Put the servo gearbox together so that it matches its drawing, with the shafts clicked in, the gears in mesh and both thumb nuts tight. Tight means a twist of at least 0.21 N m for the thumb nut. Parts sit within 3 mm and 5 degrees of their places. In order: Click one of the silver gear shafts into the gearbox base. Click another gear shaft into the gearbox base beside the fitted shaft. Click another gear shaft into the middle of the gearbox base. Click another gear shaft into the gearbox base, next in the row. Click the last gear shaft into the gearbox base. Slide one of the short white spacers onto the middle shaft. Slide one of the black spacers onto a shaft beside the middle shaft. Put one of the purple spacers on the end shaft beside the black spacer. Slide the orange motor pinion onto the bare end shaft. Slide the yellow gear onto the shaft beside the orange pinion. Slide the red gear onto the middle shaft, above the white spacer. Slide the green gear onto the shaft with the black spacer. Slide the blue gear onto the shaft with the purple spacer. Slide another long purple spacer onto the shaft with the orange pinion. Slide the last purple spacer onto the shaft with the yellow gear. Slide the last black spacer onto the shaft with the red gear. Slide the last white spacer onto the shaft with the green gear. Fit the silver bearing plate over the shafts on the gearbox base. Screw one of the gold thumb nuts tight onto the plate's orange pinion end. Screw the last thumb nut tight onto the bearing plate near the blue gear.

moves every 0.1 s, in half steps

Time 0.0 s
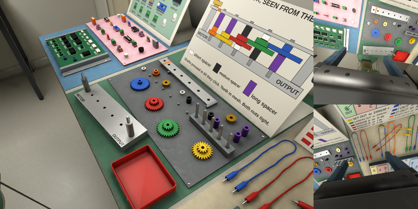C545 R573564313500600500550500414110e514529202 L462543410500600500550500413110e351508467

R497496499 L497498499500500500460
R490494487 L503502494500504500460
R483490468 L514510485500512500460
R474484441 L528520472500522500500
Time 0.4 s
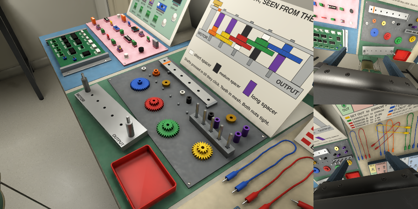C545 R570563308500600500550500413110e513530199 L465545407499600500545500410110e354508467

R464478416 L541530459500528500500
R459476403e471518427 L549534453500534500460e575506488
R457476400e466518427 L550536452499536498460e577506485
R457476404e467524433 L548534455499534498464e575512486
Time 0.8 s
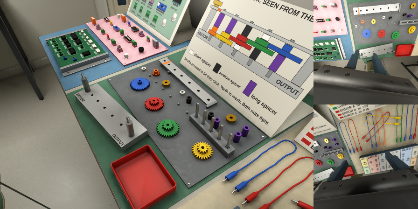C545 R562559287500600500550500414110e506534181 L476553397499600500520500402028e367509465

R457474407e467528433 L548536455500536500500e581516484
R465478425e475524450 L548534455500536500500e580516483
R475484445e483518468 L550536454499534498500e579518481
R483490468 L551538456499534498500e578522479
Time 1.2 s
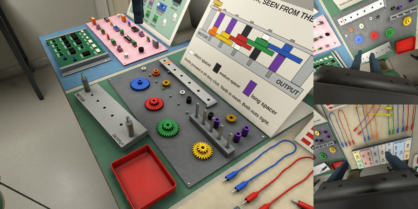C545 R556555272500600500550500413110e498540167 L487562387499600500493500400024e382511461

L549536457499536498500e579522476
L550536454499536498500
L547534454500534500500
R496496500 L547534454502534499500
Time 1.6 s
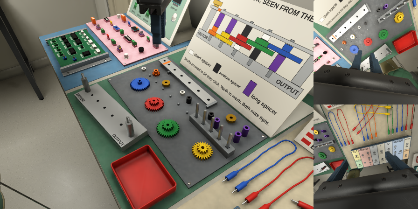C545 R556555271500600500550500413110e498540166 L499570377499600500467500406024e398516456

L549534453501536497500e574526468
L549536453499536498500e575528465
R496496500 L547536454499534498500e573532466
L550536454499536498500e575536462
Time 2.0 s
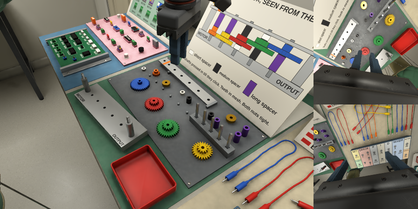C545 R555555271500600500550500413110e498540166 L510579366500600500443500418024e412520449

L550536454500536500500e573536459
L543532458500534500500e565536461
L533530466499530498500e553534471
L523538477499522498500
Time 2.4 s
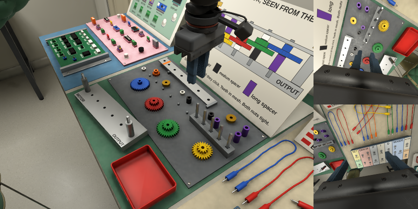C545 R556555271500600500550500413110e498540166 L520587358499600500424500434024e424526442

L514556485
L508558493
L502548499e520528495
L498528501
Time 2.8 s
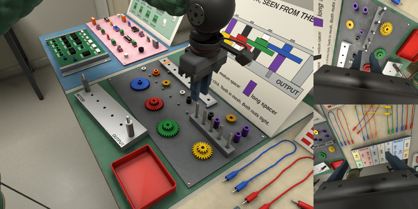C545 R556555271500600500550500414110e498540166 L522598356499600500423500436024e428532442

L496510500
hold
hold
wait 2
R497496502
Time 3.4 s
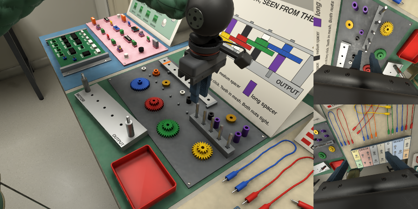C545 R556555271500600500550500413110e498540166 L522599356500600500423500436024e429533442

R494492501 L496494500
R494492501
hold
hold
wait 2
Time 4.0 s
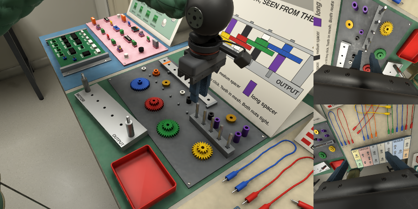C545 R555555271500600500550500413110e498540166 L521599356500600500423500436024e428533442

hold
L496512500
L496526500
L497536499
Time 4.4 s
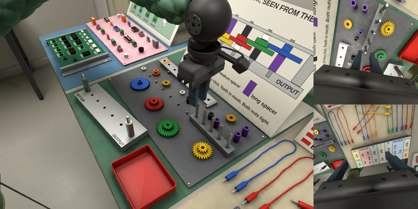C545 R555555271500600500550500413110e498540166 L521602356499600500423500436024e429535442

L497536499
L497532499e515520494
L498526501
L498512501
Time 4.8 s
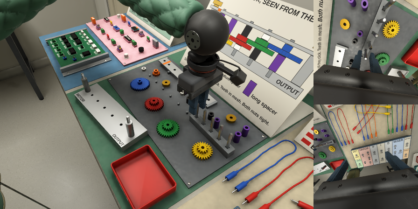C545 R555555271500600500550500413110e498540167 L521610356499600500423500436024e430538442

hold
hold
L496496500500500500477
hold
hold
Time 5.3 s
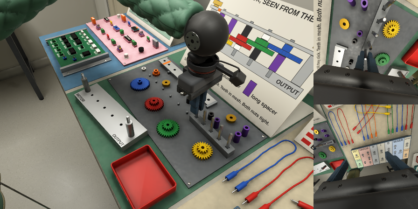C545 R555555271500600500550500413110e498540167 L521610356499600500423500436007e430538443

hold
hold
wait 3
L498484501
L498470501
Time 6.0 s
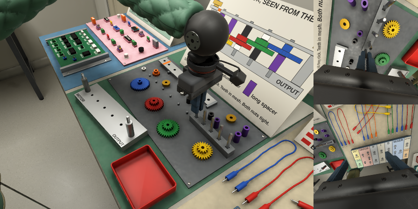C545 R555555271500600500550500413110e498540166 L521609356499600500423500436007e430538442

L496456500
L493448500
L483450499e495482496
L467462499e488482503
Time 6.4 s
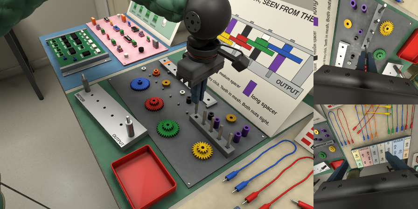C545 R555555271500600500550500413110e498540166 L520600356500600500423500436007e428533442

L436478498e475486517
L409492496
L396496494
L394498493500500500500e462494530
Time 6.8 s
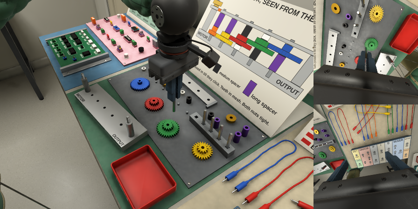C545 R555555271500600500550500413110e498540167 L503597355500600500423500436007e419530449

L394500493e461492528
L394500493e461496528
L394502493e462500527
L401506494e468502524
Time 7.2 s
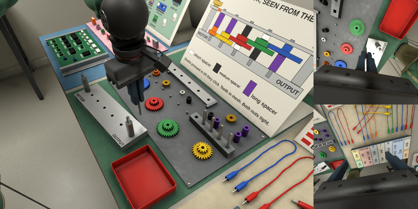C545 R555555271500600500550500413110e498540166 L480598353501600501423501436007e408527456

L425512495e480506517
L454514497e493510509
L478510499
hold
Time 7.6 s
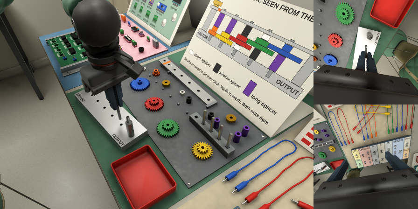C545 R555555271500600500550500413110e498540167 L469601352500600500423500436007e404527459

L496498500
hold
hold
hold
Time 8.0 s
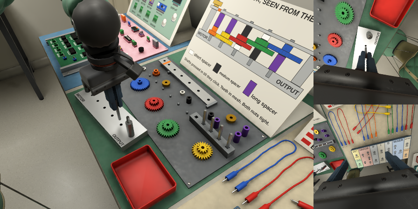C545 R555555271500600500550500414110e498540167 L469601352500600500423500436007e404527459

hold
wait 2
L498512501
L498526501
L498528501
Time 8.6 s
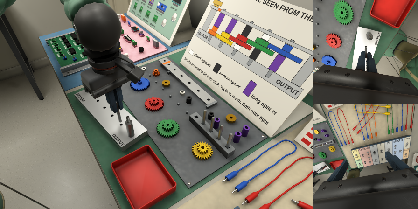C545 R555555271500600500550500413110e498540167 L469603352500600500423500436007e405529459

L496520500
L496520500
L497520499
L498518501e512512497
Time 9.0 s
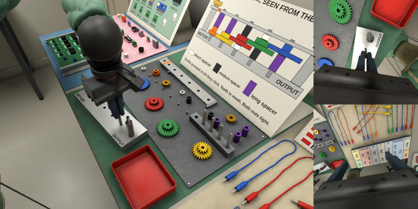C545 R555555271500600500550500413110e498540167 L469609352500600500423500436007e406531459

L498516501e511510498
L498514501
hold
hold
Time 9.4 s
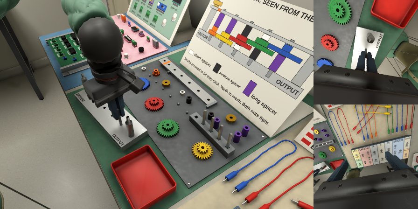C545 R555555271500600500550500414110e498540167 L469609352500600500423500436007e406531459

hold
L497504502
L496496500
L496494500
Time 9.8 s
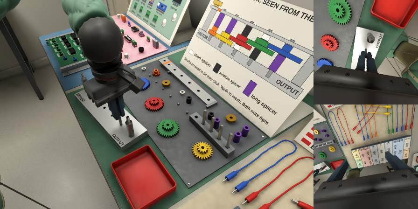C545 R555555271500600500550500413110e498540167 L469609352500600500423500436007e406531459

hold
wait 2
L496496500
hold
hold
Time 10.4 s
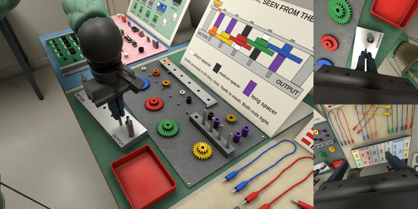C545 R555555271500600500550500413110e498540166 L469609352500600500423500436007e406531459

hold
L496498500500500500517
hold
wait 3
L498496501
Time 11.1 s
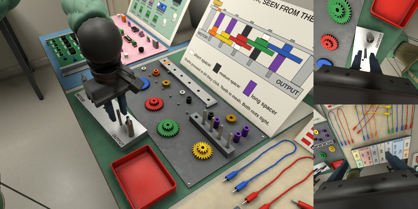C545 R555555271500600500550500413110e498540166 L469610352500600500423500436024e406531459

hold
L498478501
L498456501
L500444500
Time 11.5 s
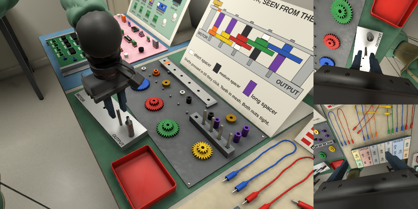C545 R555555271500600500550500413110e498540167 L469605352500600500423500436024e405529459

L506450499
L525466499e514490485
L547482498
L570494496
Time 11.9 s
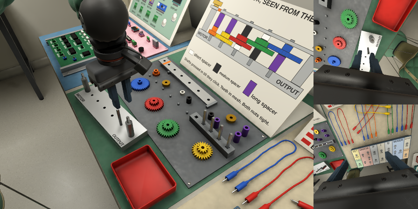C545 R555555271500600500550500413110e498540167 L475598352500600500423500436024e407526457

L589498496
L597500496e562512459
L599500495
L597500496
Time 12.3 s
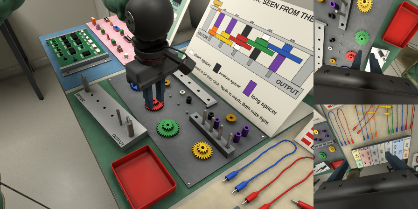C545 R555555271500600500550500414110e498540167 L496598351499600500423500436024e418528449

L596502497
L596502497e562520452
L595502495e560518448
L574500496e549518457
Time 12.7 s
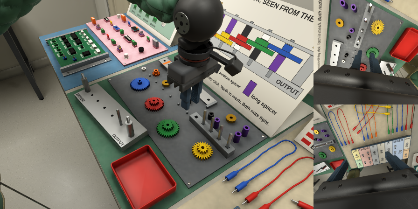C545 R555555271500600500550500414110e498540167 L518599350499600500423499436024e430532440

L550500498e537518469
L524498502
hold
hold
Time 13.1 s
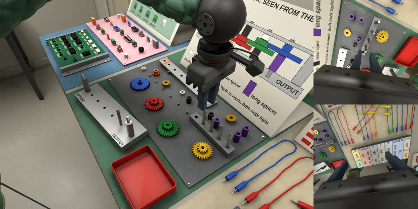C545 R555555271500600500550500414110e498540167 L525599349500600500423500436024e433533437

hold
hold
hold
hold
hold
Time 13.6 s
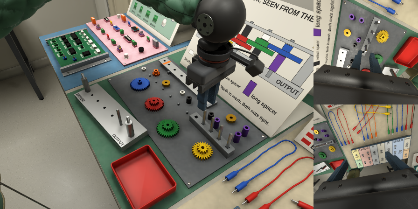C545 R555555271500600500550500413110e498540166 L525599349500600500423500436024e433533437

L498510501
L497526499
L497536499
L498534501
